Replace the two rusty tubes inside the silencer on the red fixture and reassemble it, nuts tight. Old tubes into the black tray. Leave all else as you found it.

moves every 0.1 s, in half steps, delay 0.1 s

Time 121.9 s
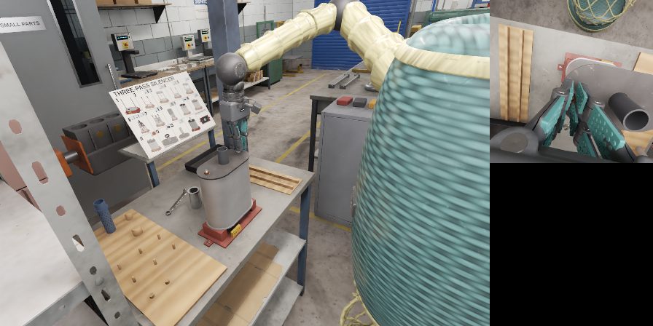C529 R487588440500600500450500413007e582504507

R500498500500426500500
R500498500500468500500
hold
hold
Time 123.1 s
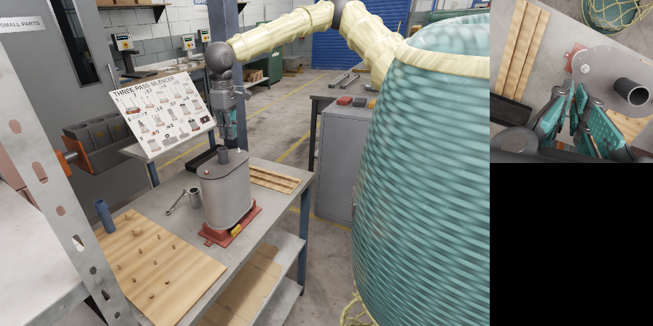C529 R477583449500600499448500415007e580501506

R443574555502608501500e454506495
R446574552502608501500e452504494
R448574549502610501500e450506493
R451576548502610501500e447508490
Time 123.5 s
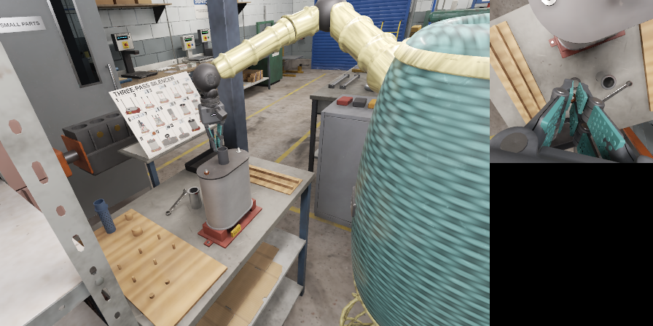C529 R463601463501600499401501489007e566503504

R452578547502610501500e444512491
R455580543502610501500e443512489
R455586543502608501500e437516487
R455592543502608501500e435524486
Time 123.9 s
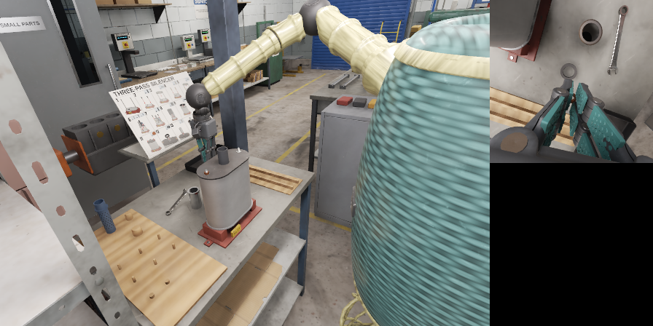C529 R453618473501600499426501567007e553506502

R458602539502606501500e431534485
R463608535502598501500e432538484
R475596523502574501500e442538487
R487578510502550501500e462532491
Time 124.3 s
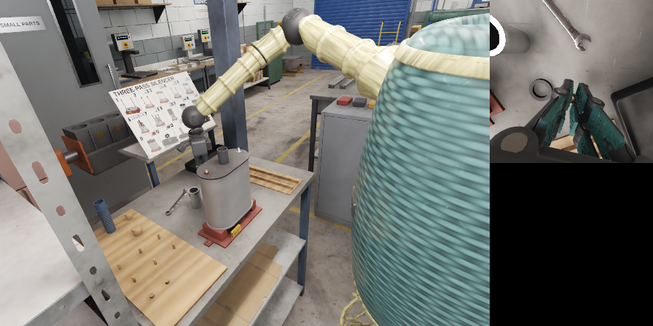C529 R444640482501600499492501600007e538514499

R496552502502526504500
R501530498
R502512497
hold
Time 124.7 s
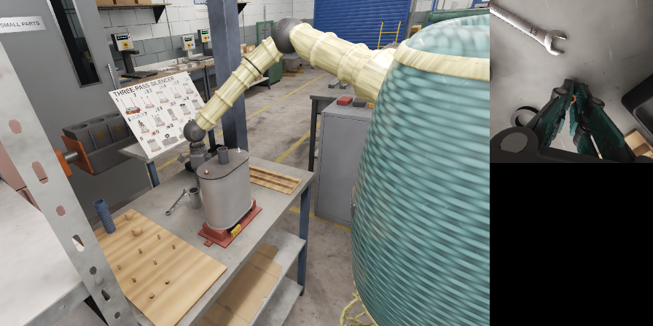C529 R443651483499600500508500600007e535517498

hold
R500500500
R500502500
R501504498
R500500500
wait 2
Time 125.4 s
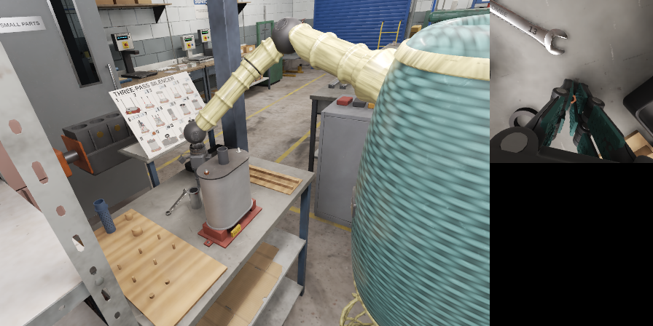C529 R443651483499600500508500600007e535517498

hold
R500500497
hold
R501500498500500500526
hold
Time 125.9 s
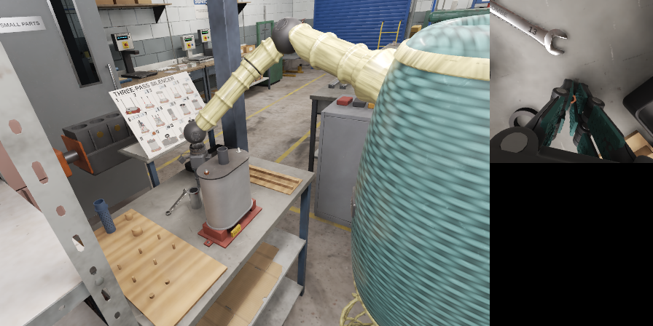C529 R443651483499600500508500600007e534517498

hold
R500502500
R500498497
R500476497500504500500
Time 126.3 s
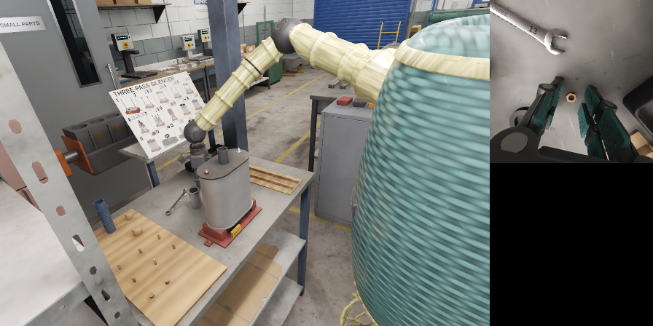C529 R443651483499600500508500600034e535517498

R500450497500510500500
R502420491500518500500e527458501
R506400482500528500500e536446499
R509390469498536499500e533436493
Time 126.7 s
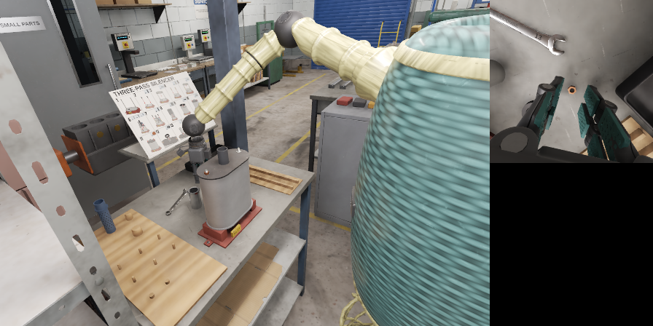C529 R444638482499600500519500598034e540507498

R510388457498542499500e531428486
R514392445501548498500e527428481
R519398434500550497500
R522406424500552497500
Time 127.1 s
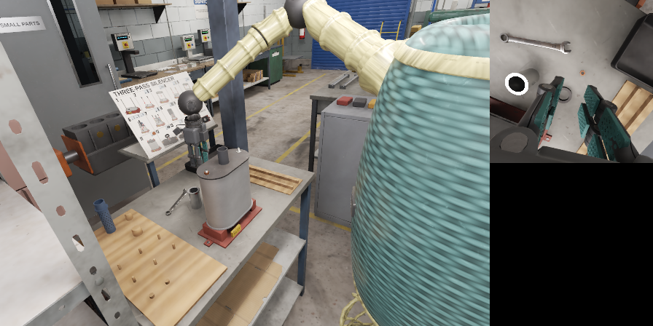C529 R446617474499600500546500589034e546495495

R522410418498554499500e515424464
R524416412498556499500e515428461
R526422407500556497500e509426454
R528430403500554497500e505426446
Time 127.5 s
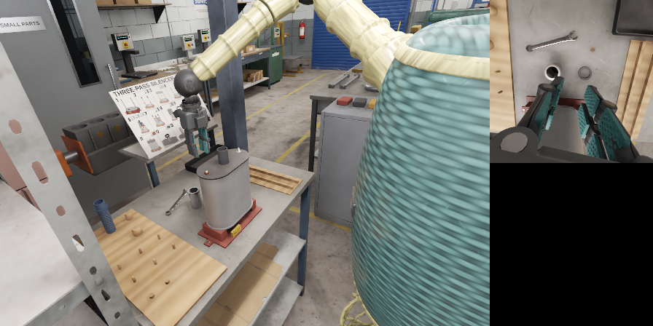C529 R452595454499600500581501559034e550474484

R529434399498552499500e505428444
R530438395498550499500e504428438
R530444395498548499500e499430432
R530454395500544497500e497434430
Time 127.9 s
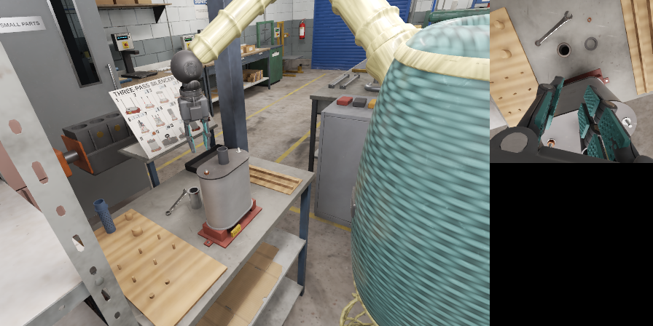C529 R458581432499600501597501523034e551458470

R528464396498540499500e495442431
R525482411498532499500e489456442
R519502432498522499500
R510524460498512499500
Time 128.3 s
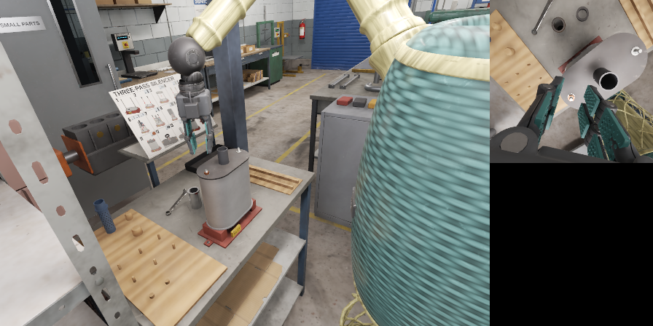C529 R464575411499600501600501496034e549447457

R505534484498506499500
R501524496
hold
hold
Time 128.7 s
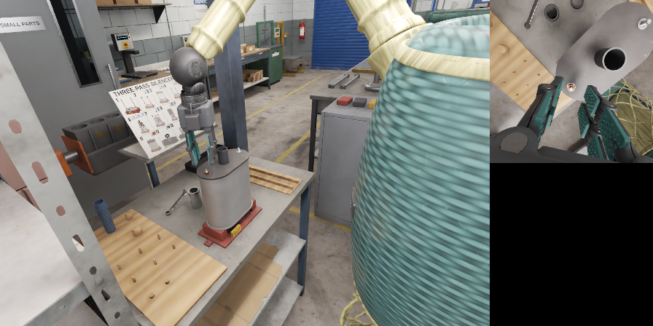C529 R464580408500600500600500492034e545447454

hold
hold
hold
hold
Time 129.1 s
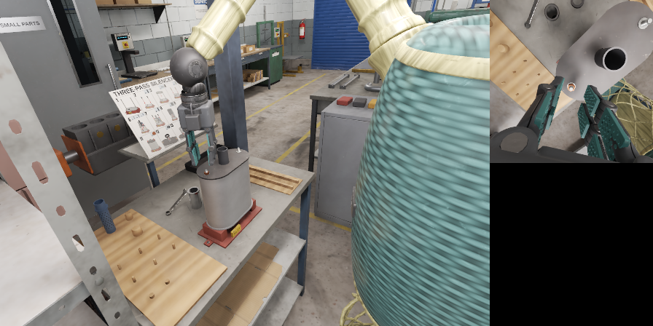C529 R464580408500600500600500492034e545447454

R500522500500500500486e485510504
R500546500500498500500e470518503
R499550502
R497540500
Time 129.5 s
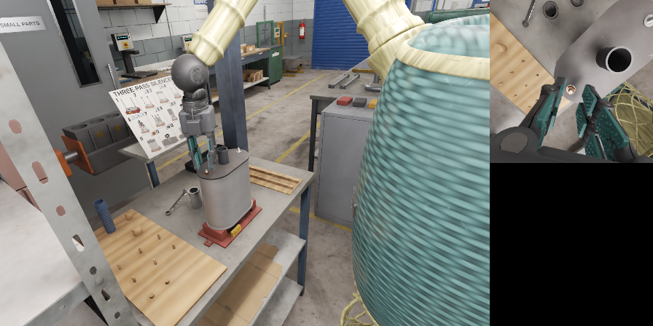C529 R464585408500600500600500493019e542449455

R501522498500500500500
hold
hold
hold
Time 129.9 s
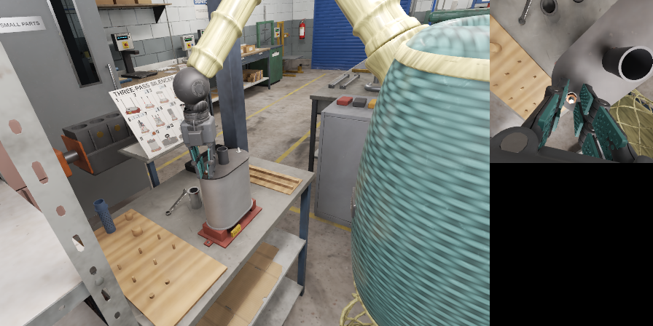C529 R464591408500600500600500493020e538451454

R498500499500494500480
R500500497500482500500
R501498498500444500500e506530545
R500498500500406500500
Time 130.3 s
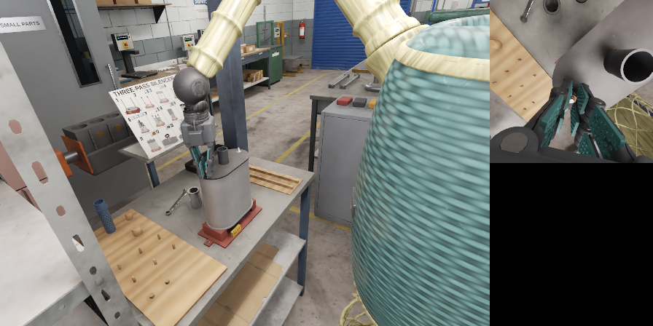C529 R464591408500600500600500499008e538451455

R500498500497392500500e507558573
R500498500497388500500e507560570
R500498500499390502500e506558562
R501498498499392502500
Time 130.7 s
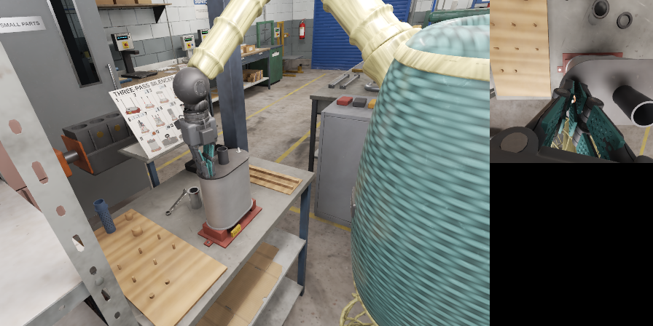C529 R464591408500600500564500577006e540466472

R501498498499394502500e503550545
R501498498499394502500
R501498498499394502500e503546535
R501498498500394500500e502546534
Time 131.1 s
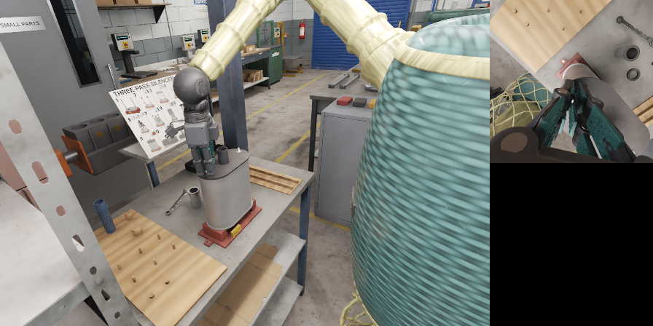C529 R464591408500600500488500599006e540475481

R501498498498394499500
R501498498497396500500e502538527
R503498500499398502500e505538526
R503498500499400502500
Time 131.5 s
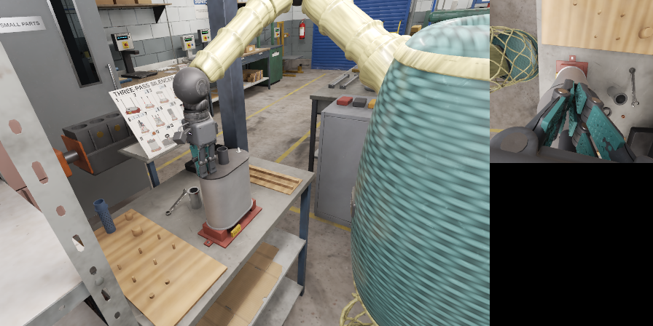C529 R464591408500600500426500568005e540482485

R503498500499400502500e503534522
R503498500499398502500
R503498500499398502500e504532518
R502498501499398502500
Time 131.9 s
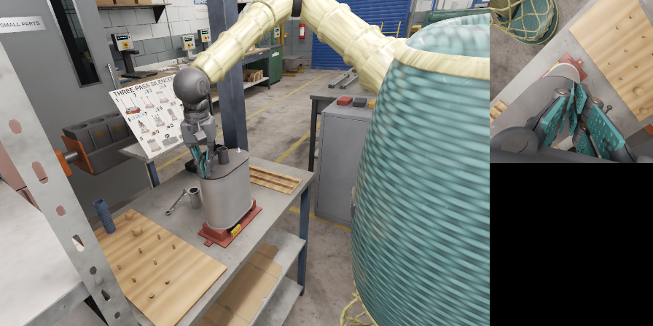C529 R464591408500600500401500487005e540491490

R502498501499398502500e504528515
R502498501500398500500
R502498501500400500500e501530516
R502498501499400502500
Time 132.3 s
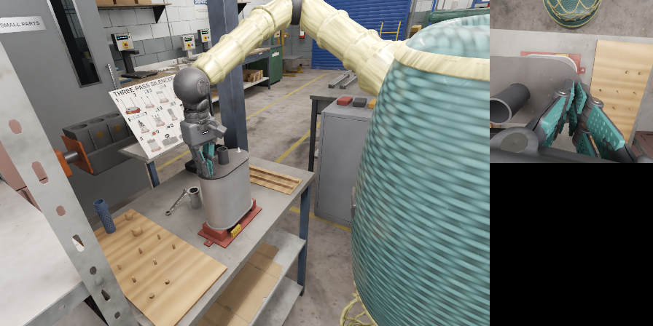C529 R464591408500600500439500421005e540497493

R502498501497398500500
R502498501500398500500e500522510
R502498501500398500500
R502498501500414500500
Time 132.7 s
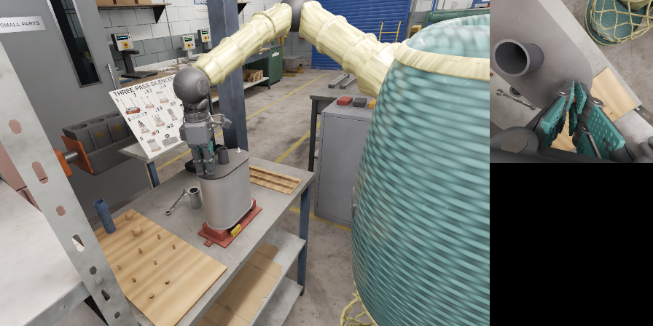C529 R464591408500600500502500400005e540500495

R502498501500454500500
hold
hold
R500500500500500500500
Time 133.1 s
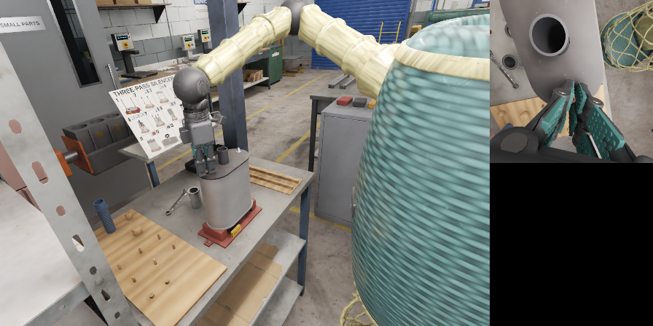C529 R464591408500600500542500409005e540502495

hold
hold
hold
R500500500500500500500
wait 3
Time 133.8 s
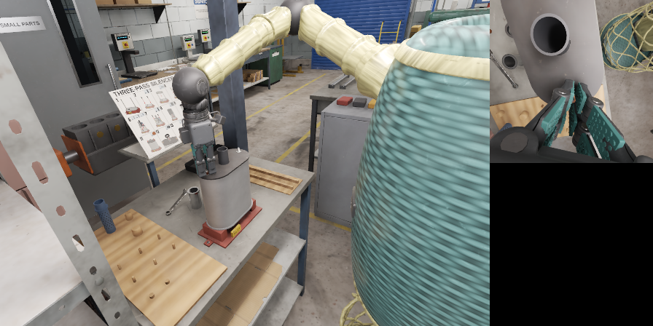C529 R464591408501600500542500409005e540502495

hold
R500498500500508500518
R502498501499520502500
R502498501500552500500e506490499
R503500500501586498500
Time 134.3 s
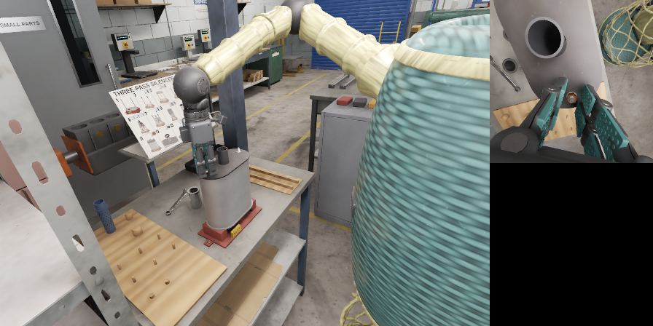C529 R464590408500600499531499405024e541501495

R500500497501600498500e500480493
R500498497500600500500
R501500498500600500500e501476488
R501500498501602498500e498476489
